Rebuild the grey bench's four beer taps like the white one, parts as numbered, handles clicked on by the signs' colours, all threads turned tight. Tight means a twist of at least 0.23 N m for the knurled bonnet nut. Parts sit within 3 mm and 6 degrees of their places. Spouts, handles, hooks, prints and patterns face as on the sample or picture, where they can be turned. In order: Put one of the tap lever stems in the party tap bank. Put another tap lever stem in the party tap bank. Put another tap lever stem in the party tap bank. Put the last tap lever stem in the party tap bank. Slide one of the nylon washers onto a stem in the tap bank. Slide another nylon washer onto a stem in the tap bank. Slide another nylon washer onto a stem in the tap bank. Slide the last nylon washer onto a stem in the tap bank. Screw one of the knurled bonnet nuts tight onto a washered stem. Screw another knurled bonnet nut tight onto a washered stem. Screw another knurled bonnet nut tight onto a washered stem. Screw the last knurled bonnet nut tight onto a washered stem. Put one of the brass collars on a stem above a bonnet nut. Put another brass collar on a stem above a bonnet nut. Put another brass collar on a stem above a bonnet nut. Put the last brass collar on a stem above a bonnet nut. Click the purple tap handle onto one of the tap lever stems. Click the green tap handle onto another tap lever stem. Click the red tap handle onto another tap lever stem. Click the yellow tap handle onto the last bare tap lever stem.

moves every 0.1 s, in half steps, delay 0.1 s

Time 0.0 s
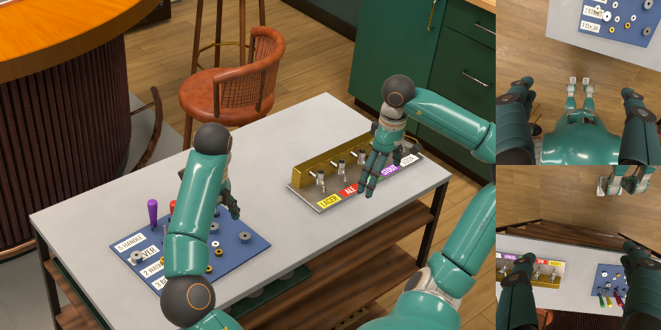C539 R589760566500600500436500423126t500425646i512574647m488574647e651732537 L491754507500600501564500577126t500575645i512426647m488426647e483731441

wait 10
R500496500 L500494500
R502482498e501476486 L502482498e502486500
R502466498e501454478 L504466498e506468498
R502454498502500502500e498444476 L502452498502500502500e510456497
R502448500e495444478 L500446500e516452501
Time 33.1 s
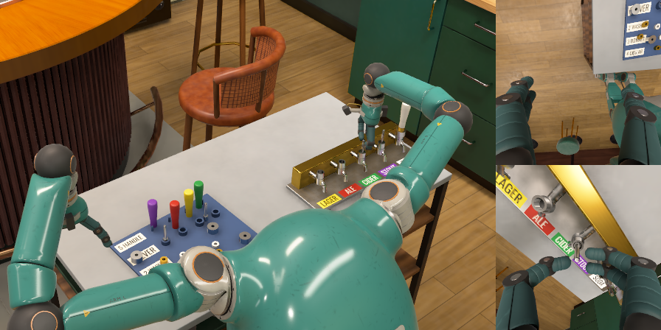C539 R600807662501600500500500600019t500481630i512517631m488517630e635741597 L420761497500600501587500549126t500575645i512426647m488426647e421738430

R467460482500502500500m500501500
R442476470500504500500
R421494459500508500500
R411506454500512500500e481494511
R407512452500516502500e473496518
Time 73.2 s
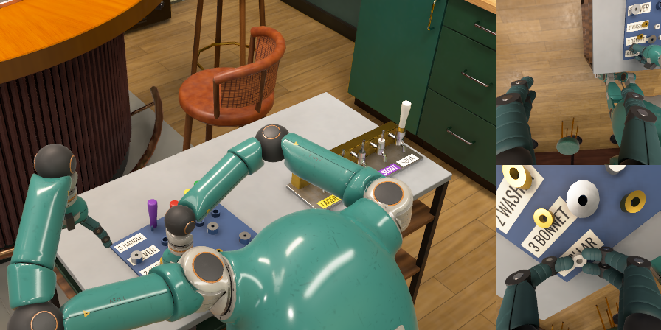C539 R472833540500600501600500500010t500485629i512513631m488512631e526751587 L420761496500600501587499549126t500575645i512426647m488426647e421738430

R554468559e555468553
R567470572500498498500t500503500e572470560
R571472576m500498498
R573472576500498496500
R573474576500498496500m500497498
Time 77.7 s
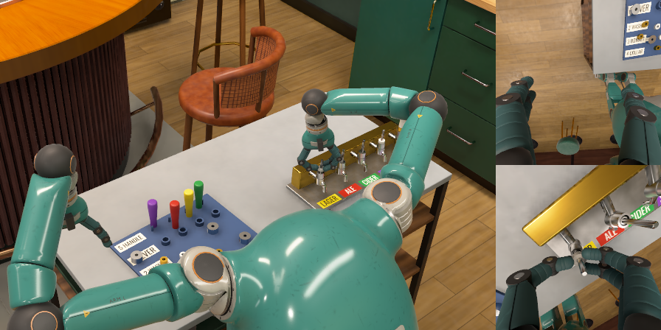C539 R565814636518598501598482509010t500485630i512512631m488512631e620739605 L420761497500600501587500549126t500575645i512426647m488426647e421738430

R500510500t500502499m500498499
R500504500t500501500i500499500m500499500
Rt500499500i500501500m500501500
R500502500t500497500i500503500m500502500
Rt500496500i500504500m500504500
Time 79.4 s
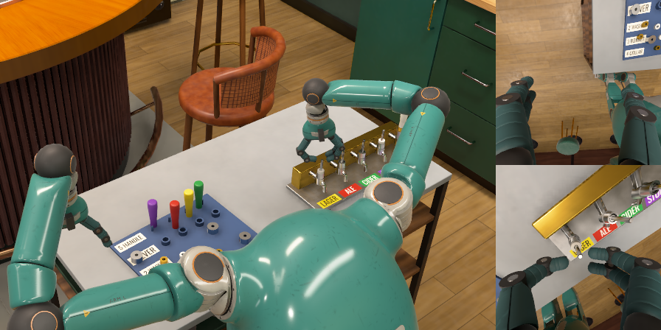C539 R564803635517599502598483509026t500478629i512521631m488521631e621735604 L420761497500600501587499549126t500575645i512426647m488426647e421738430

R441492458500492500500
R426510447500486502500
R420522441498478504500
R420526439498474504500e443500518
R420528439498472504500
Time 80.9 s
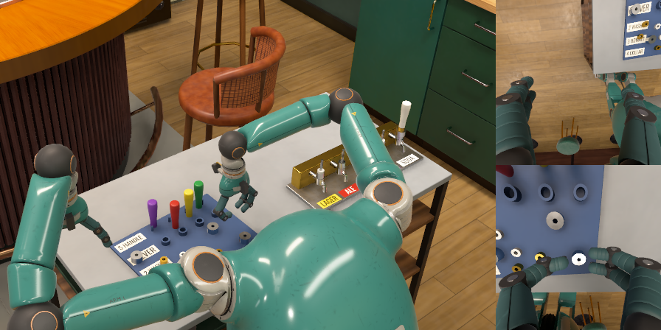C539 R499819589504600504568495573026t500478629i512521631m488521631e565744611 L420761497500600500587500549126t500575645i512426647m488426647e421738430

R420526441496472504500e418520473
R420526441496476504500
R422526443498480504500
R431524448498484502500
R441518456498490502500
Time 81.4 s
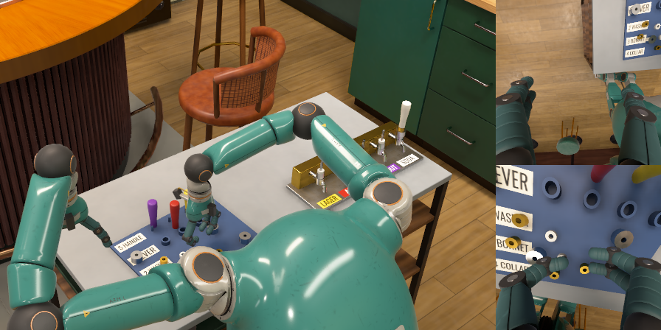C539 R479825574501600502552498586026t500478629i512521631m488521631e547749604 L420761497500600501587500549126t500575645i512426647m488426647e421738430

R458514469
R473508480
R487504491500500500500
hold
R500500500
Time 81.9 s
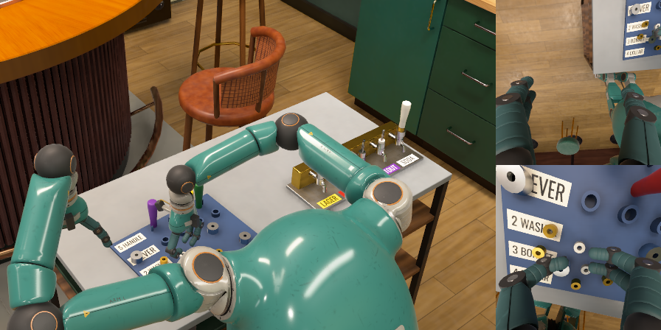C539 R470828568501600501549499587026t500478629i512521631m488521631e536753597 L420761497500600501587500549126t500575645i512426647m488426647e421738430

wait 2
R498506504500500502500
R498516506
R498524506
R496528504
R498528502
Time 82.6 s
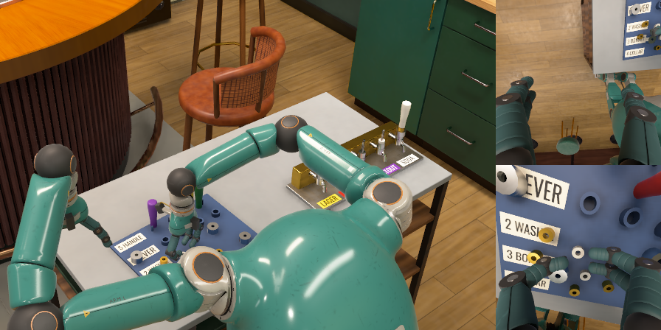C539 R470832569500600501549499587026t500478629i512521631m488521631e536755597 L420761497500600501587500549126t500575645i512426647m488426647e421738430

R500524502t500506500i500495500m500496500
R500514502m500495500
R500508500i500495500m500495500
Rt500503500i500495500m500495500
Ri500495500m500495500
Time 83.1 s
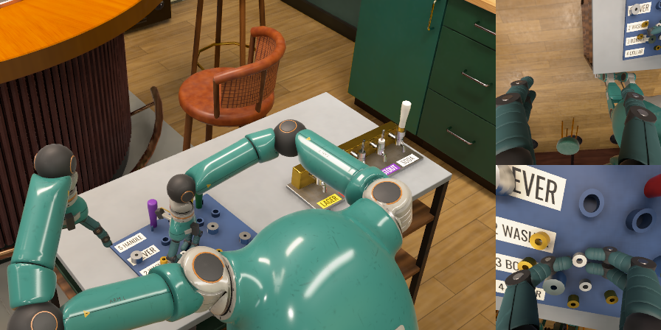C539 R470836570500600501549499587015t500484629i512516631m488516631e536758597 L420761497500600501587500549126t500575645i512426647m488426647e421738430

Rt500502500i500495500m500495500
Rt500503500i500495500m500495500
Rt500498500i500497500m500500499
Rt500501499i500499499m500499499
Rt500503498i500498498m500498498
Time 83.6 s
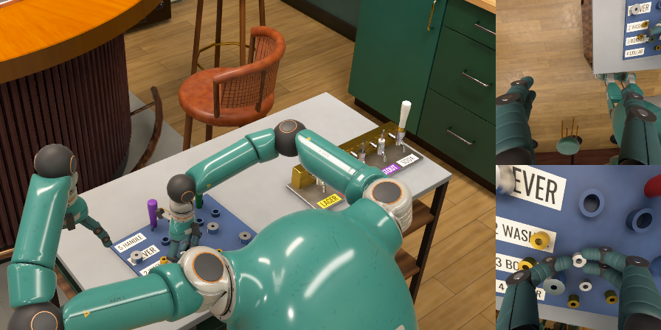C539 R470836570500600501549499587012t500484630i512512631m488513631e536758597 L420761497500600501587500549126t500575645i512426647m488426647e421738430

Rt500503499i500500499
Ri500498499
Rt500502499
hold
R500488500
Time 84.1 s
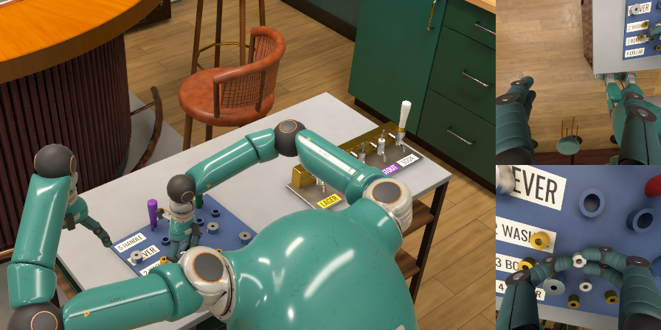C539 R470836570500600501549499587011t500485629i512512631m488513630e536758597 L420761497500600501587500549126t500575645i512426647m488426647e421738430

R504476502
R519470515
R538468530
R559466544
R576468553
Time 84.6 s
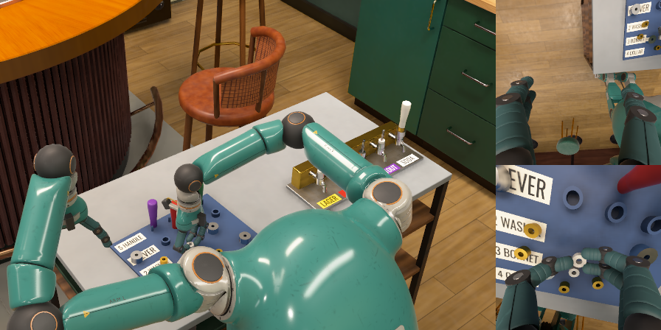C539 R476829574500600501549499587011t500485629i512512631m488513630e541754600 L420761497500600501587499549126t500575645i512426647m488426647e421738430

R582470559e585466541
R582470559502500498500
R582470559m500497499
R584472561502500498500
R582470561502500498500
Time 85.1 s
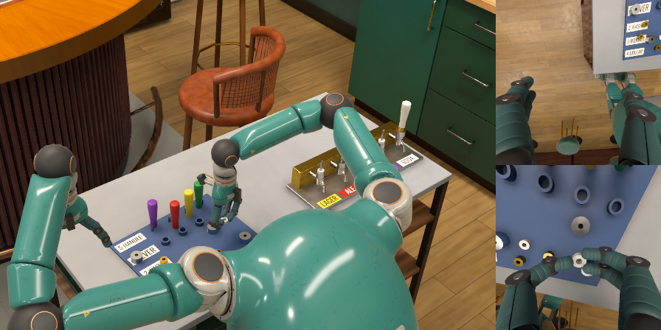C539 R498821590500600502549498587011t500485629i512512631m488513631e564746611 L420761497500600501587499549126t500575645i512426647m488426647e421738430

R582470559
R582470559502500498500
R582470559e590474496
R582468561502500498500
R582468559t500503499
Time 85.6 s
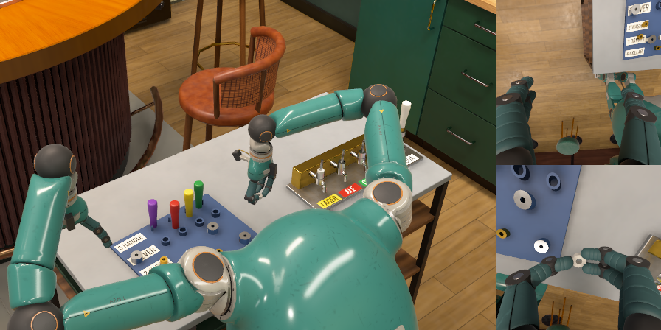C539 R521812606501600504549496587011t500485629i512512631m488512631e591740613 L420761497500600501587499549126t500575645i512426647m488426647e421738430

R582468559502500498500
R582470559502500498500
R582470561502500498500
R582472561502502498500
R582472559502502498500e564490470
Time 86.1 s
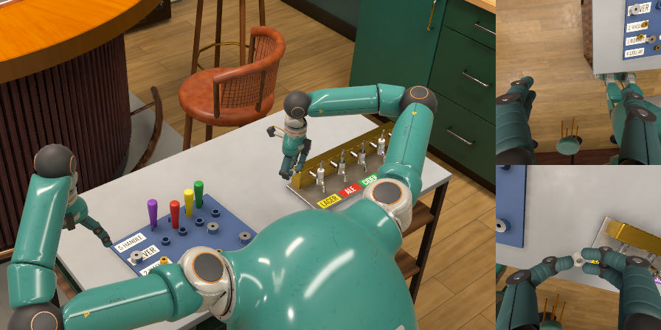C539 R547803624502600505550495587010t500485629i512512631m488512631e618737606 L420761497500600501587499549126t500575645i512426647m488426647e421738430

R582470559502500498500i500497499e556486468
R582468559504500498500
R582470559
R582472561502500498500
R582482561
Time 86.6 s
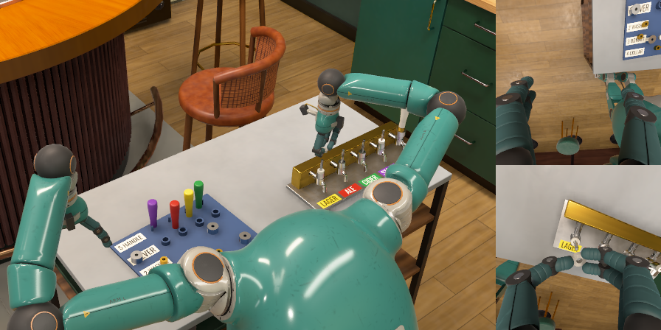C539 R567796638503600506550493586010t500485629i512512631m488512631e630735599 L420761496500600501587499549126t500575645i512426647m488426647e421738430

R569500552t500501499i500498499
R557520541
R534528526
R513528511m500498499
R502518502
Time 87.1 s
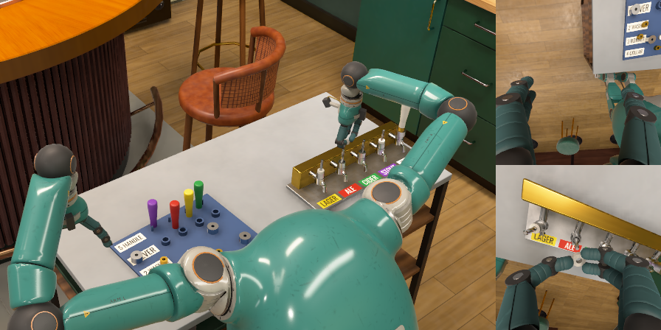C539 R583799649504600506550492586010t500485629i512511631m488512631e635737595 L420761497500600501587499549126t500575645i512426647m488426647e421738430

hold
R500500500
Rt500502499
R500500500502500500500
R498504500506500494500
R494508498509500489500
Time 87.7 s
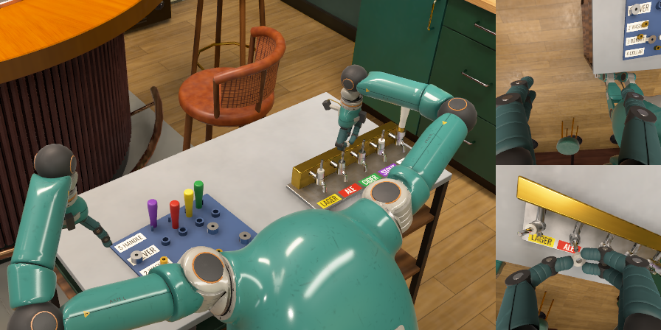C539 R583800649505600508550491586010t500485629i512511631m488512631e636737595 L420761497500600501587500549126t500575645i512426647m488426647e421738430

R494512498509500491500i500498498
R496512500506500494500
R498512500
R498510500i500498499
R500508500
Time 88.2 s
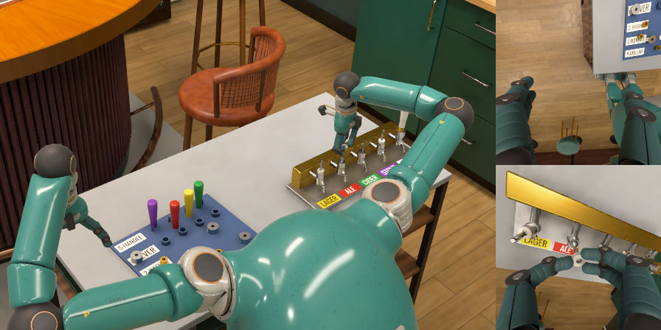C539 R582803649511599513549483586010t500485629i512511630m488512631e634737596 L420761497500600501587500549126t500575645i512426647m488426647e421738430

R500508500
R500510500
R500512500
R500518500
R500524500
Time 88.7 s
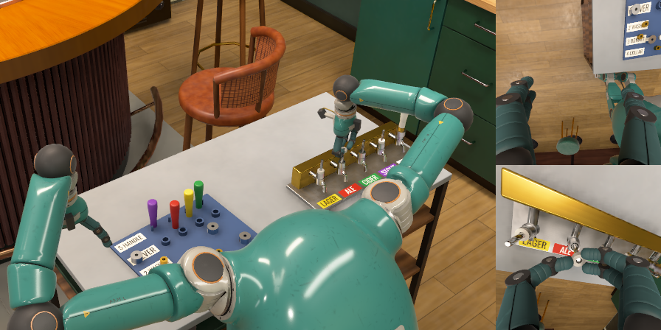C539 R582806649511599513549483586010t500485629i512511630m488512631e634738597 L420761497500600501587500549126t500575645i512426647m488426647e421738430

R500528500e496498502
R500530500
R500528500502500500500
R502526500
R500516500
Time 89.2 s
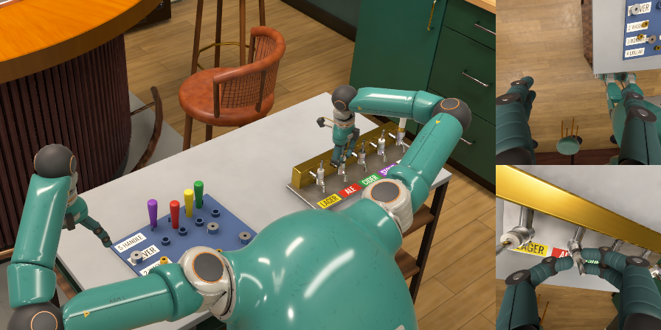C539 R582814649511598514549483586010t500485629i512511630m488512631e633739598 L420761497500600501587499549126t500575645i512426647m488426647e421738430

R500510500i500499499
Rt500501500i500499500m500499500
R500502500t500499500i500501500m500501500
Rt500497500i500502500m500502500
Rt500496500i500504500m500504500
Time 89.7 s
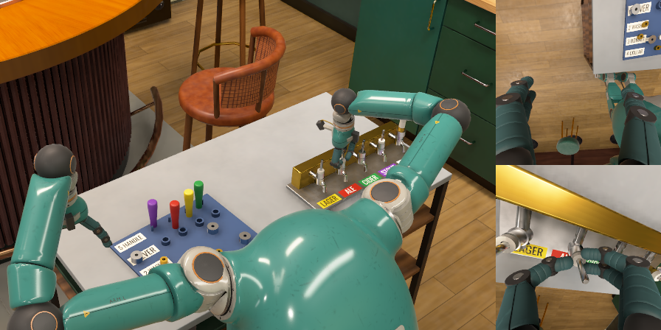C539 R582815649511598514549483586012t500484629i512512630m488513631e633740598 L420761497500600501587499549126t500575645i512426647m488426647e421738430

Rt500496500i500504500m500504500
Rt500499500i500504500m500504500
Ri500503500
hold
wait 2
R500482500
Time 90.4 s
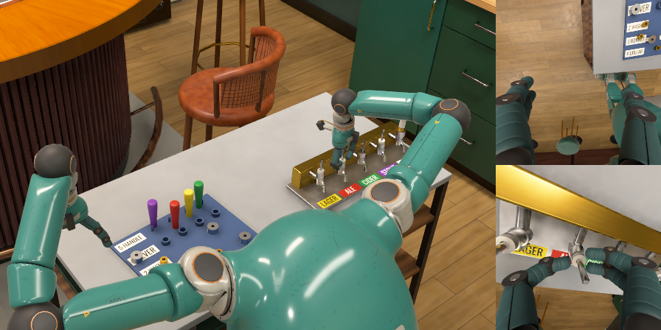C539 R582816649511598514549483586019t500481629i512517630m488518631e633740598 L420761497500600501587500549126t500575645i512426647m488426647e421738430

R500460500t500496500i500504500m500504500
R498438498
R496424494m500503500
R481430483498496500500
R462450466498490500500
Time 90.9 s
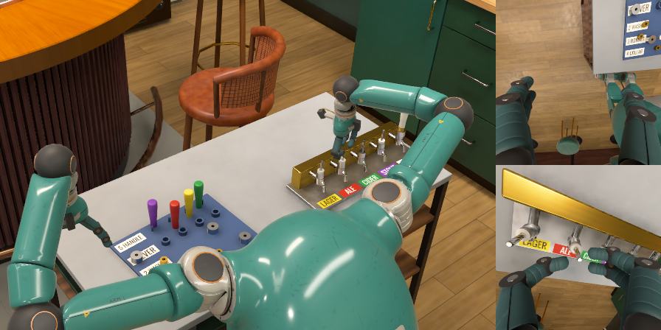C539 R581803649511598514549483586026t500478629i512521631m488521631e634737596 L420761497500600501587500549126t500575645i512426647m488426647e421738430

R437480448498480500500
R420504433498470500500
R415520427496460500500e467494520
R415528427494452502500
R415530425494448502500
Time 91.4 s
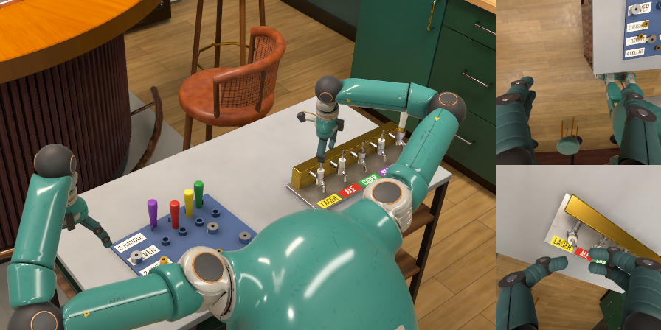C539 R564799634508599514528485595027t500477629i512521631m488521631e629735599 L420761497500600501587500549126t500575645i512426647m488426647e421738430

R415532425494448502500
R415532427494448502500
R415530427494448500500e430508530
R415530427494446500500e420508529
R413530427496446500500e411512526
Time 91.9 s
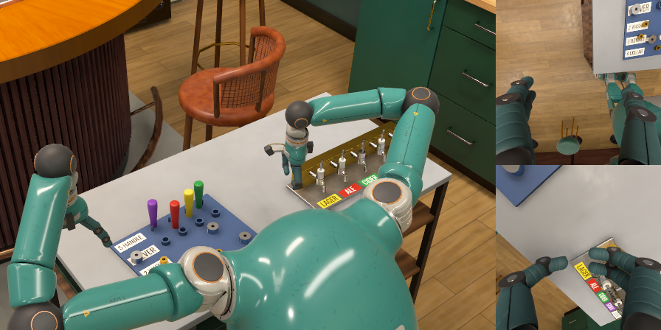C539 R537808612500599510474490596027t500477629i512521631m488521631e608738609 L420761497500600501587500549126t500575645i512426647m488426647e421738430

R415530427496448498500e403516522
R415530427494448498500
R415534427494448498500
R413528429496448498500
R413530427496448496500
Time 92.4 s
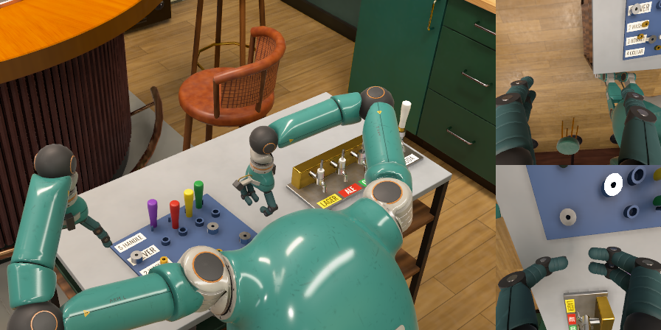C539 R513817592498600505431495572027t500477629i512521631m488521631e580744613 L420761497500600500587500549126t500575645i512426647m488426647e421737430

R413530427496448496500e387522483
R415530427496456498500e392520475
R419528431498464500500
R428524438500476500500
R441520450500488500500
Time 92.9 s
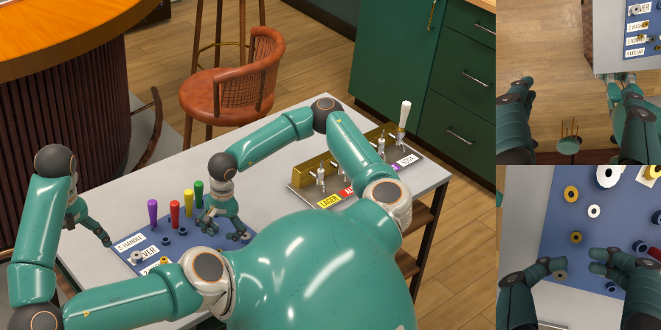C539 R492824574500600502408499540027t500477629i512521631m488521631e556749608 L420761497500600500587500549126t500575645i512426647m488426647e421738430

R458516463498494500500
R475510478
R487504489
hold
hold
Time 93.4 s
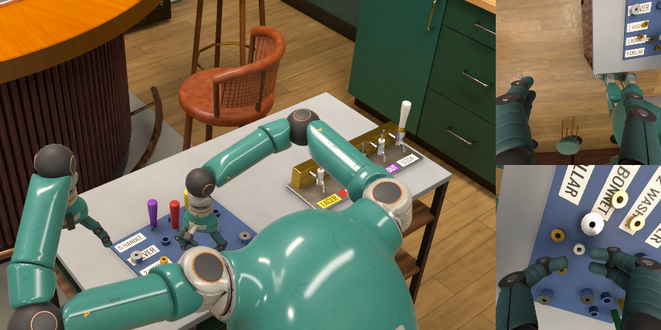C539 R482828566501600501406500534027t500477629i512521631m488521631e544753602 L420761497500600501587500549126t500575645i512426647m488426647e421738430

hold
R500508502
R498516502
R498524500
R498528500
R500530500
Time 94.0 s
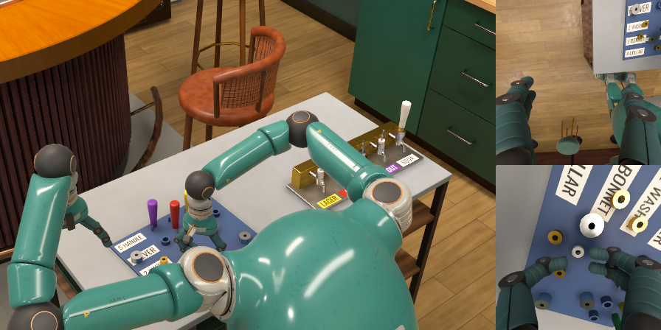C539 R481831566500600501406500534027t500477629i512521631m488521631e543755602 L420761497500600501587500549126t500575645i512426647m488426647e421738430

R500524500t500505500i500496500m500495500
R500516502t500506500i500495500
R500510502i500495500m500495500
Rt500503500i500495500m500495500
Rt500502500i500495500m500495500
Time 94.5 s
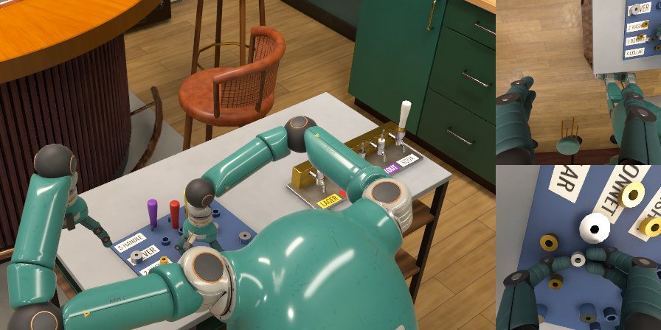C539 R481836566500600501406500534018t500482629i512517631m488517631e543758602 L420761497500600501587500549126t500575645i512426647m488426647e421738430

Rt500502500i500495500m500495500
Rt500503500i500495500m500495500
Rt500499500i500498500m500495500
Rt500500499m500499499
Rt500502498i500498498m500499498
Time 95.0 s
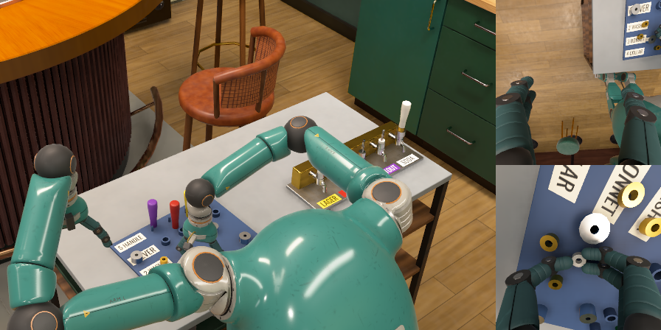C539 R481836566500600501406500534011t500484630i512512631m488511631e543758602 L420761497500600501587500549126t500575645i512426647m488426647e421738430

Rt500504498
Ri500498499m500498499
hold
R500498500
R500488500
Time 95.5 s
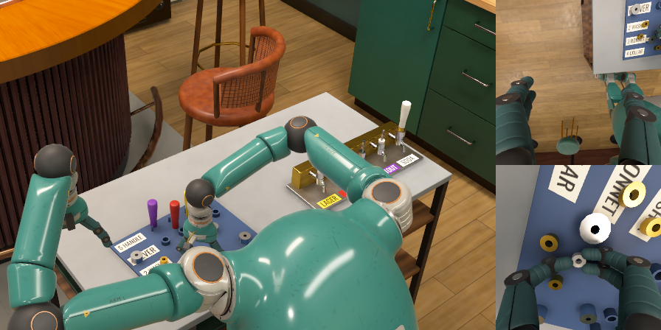C539 R481836566500600501406500534010t500484629i512512630m488511630e543758602 L420761497500600501587500549126t500575645i512426647m488426647e421738430

R502474500i500497499
R508456507
R519444517500502502500m500497499
R542440535500506502500
R564446554500512500500e574456533
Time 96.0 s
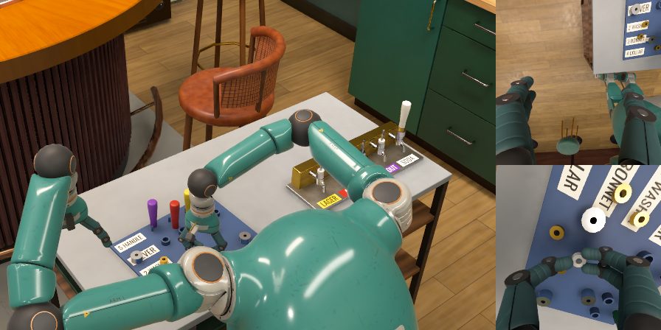C539 R483828568500600501406499534010t500485629i512512631m488511631e546753604 L420761496500600501587499549126t500575645i512426647m488426647e421738430

R574456563500516500500
R580468567500520500500
R583474569500524500500
R583478569502526500500
R583478569502526500500e603478508
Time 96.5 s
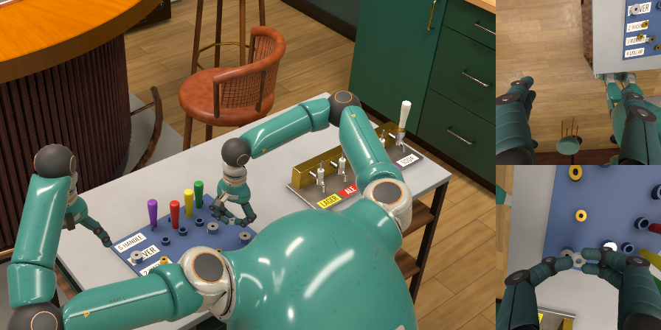C539 R506816586499600502414498552010t500485629i512512631m488511631e578744613 L420761497500600501587499549126t500575645i512426647m488426647e421738430

R583478569500526502500e606478499
R581476569500526502500
R583478569502528500500
R583478569502528500500
R583478569502526500500
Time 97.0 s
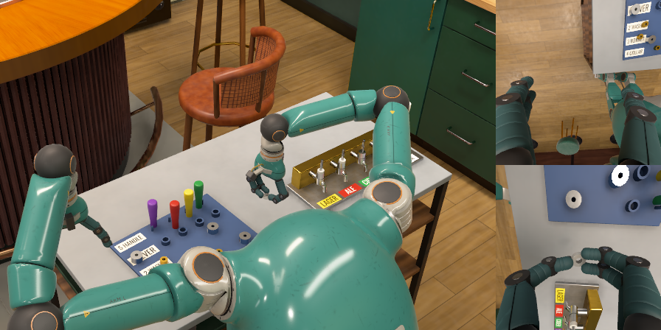C539 R527810603498600503429496570010t500485629i512512631m488511631e601740612 L420761497500600501587499549126t500575645i512426647m488426647e421738430

R581476569502526500500
R581476569502526500500e574486467
R582478567500526500500e568488466
R583476569502528500500e564488464
R581478569502528500500
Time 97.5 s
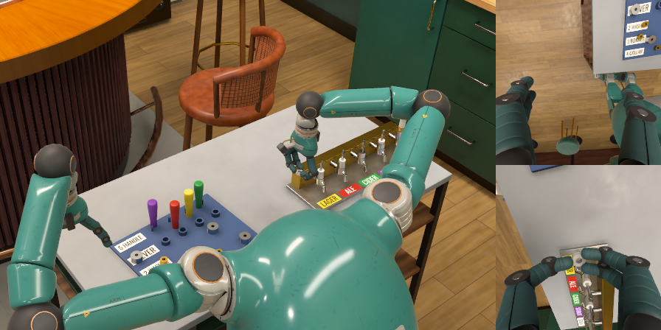C539 R550803622498600504448495586010t500485629i512512631m488511631e624737603 L420761497500600501587499549126t500575645i512426647m488426647e421738430

R581478569502526500500
R581478569502526500500
R583476569502526500500
R583476569502526500500
R583478569502526500500
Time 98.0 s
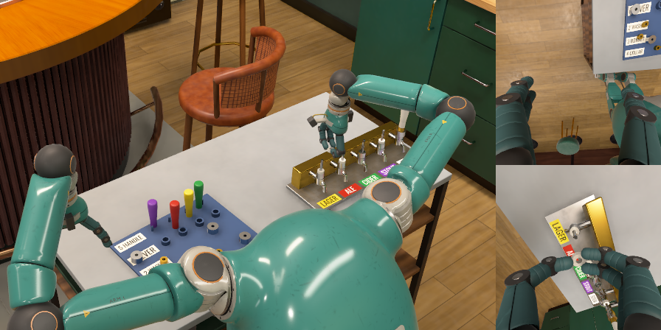C539 R573797640498600506472494596010t500485629i512512631m488511631e635736595 L420761497500600501587499549126t500575645i512426647m488426647e421738430

R581482569502520500500
R581486569502516500500
R572504560502512500500
R557524548502506500500t500502500i500497498m500497498
R532532530502502498500
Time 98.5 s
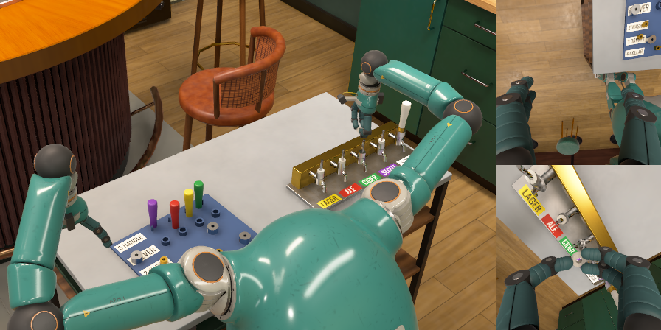C539 R595794658499600507490493599010t500485629i512512631m488511631e638737593 L420761497500600501587499549126t500575645i512426647m488426647e421738430

R513530513
R504518502
R500506500
hold
hold
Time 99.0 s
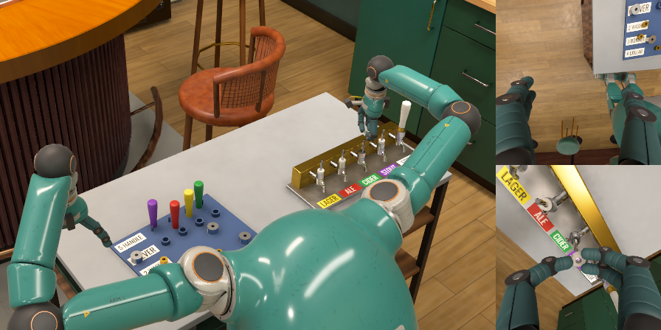C539 R599800662500600508490492599010t500484629i512512630m488511630e638739594 L420761496500600501587500549126t500575645i512426647m488426647e421738430

R498506498504502500500
R494510496508500497500
R496514496506500498500
R496514498504500498500
R498512500
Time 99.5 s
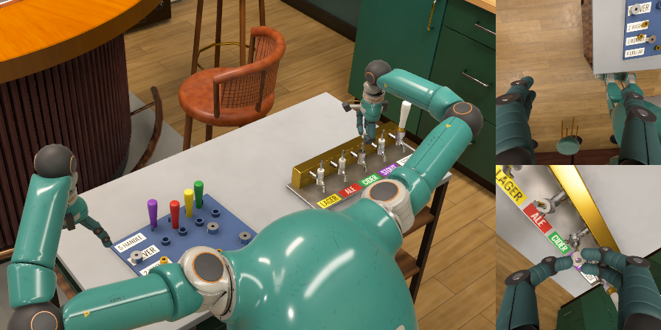C539 R599802662502599512491488599010t500484630i512511630m488511630e639739593 L420761497500600501587500549126t500575645i512426647m488426647e421738430

R500510500
R500510500
R500508500
R498510500
R500512500
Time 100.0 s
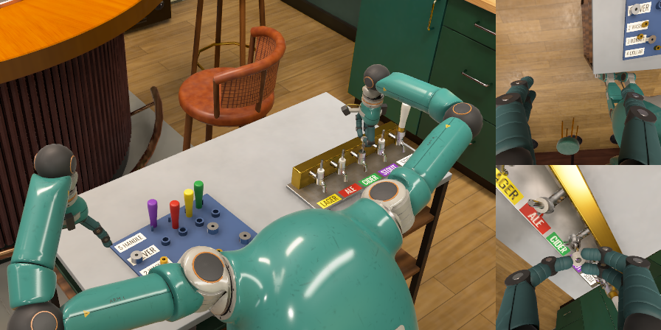C539 R598805662502599513491488599010t500484630i512511630m488511630e639739593 L420761497500600501587500549126t500575645i512426647m488426647e421738430

R500518500
R500522500e496498502
R500528500
R500528500
R500528500
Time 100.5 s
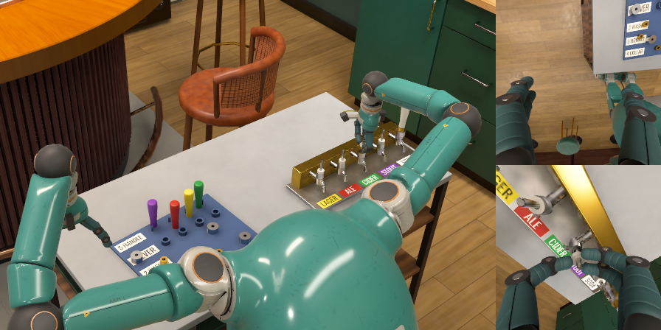C539 R598811662502599513490488599010t500484630i512511630m488511630e639739593 L420761497500600501587500549126t500575645i512426647m488426647e421738430

R500524500
R500518500
R500512500i500498499m500498499
Rt500501500i500499500m500499500
Rt500499500i500501500m500501500
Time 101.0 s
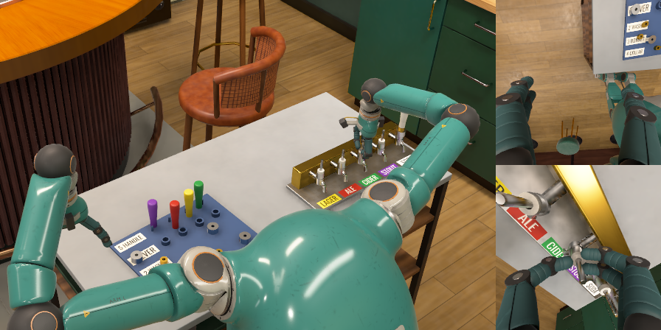C539 R598815662502599513491487599010t500484630i512511630m488511630e638741594 L420761497500600501587499549126t500575645i512426647m488426647e421738430

Rt500497500i500502500m500502500
Rt500496500i500504500m500504500
Rt500496500i500504500m500504500
Rt500499500i500504500m500505500
R500500500
